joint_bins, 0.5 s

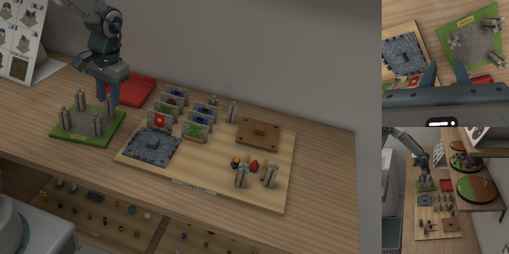R joints -21 22 -26 115 14 45 -5, 503 -7 130, 0 0 -100, 15 99 0, 33. Torso joints 533. Camera -165 -442 685, 75 22 -63, 35 -93 9

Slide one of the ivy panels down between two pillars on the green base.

134 147 115 105 143 139 175 77 128
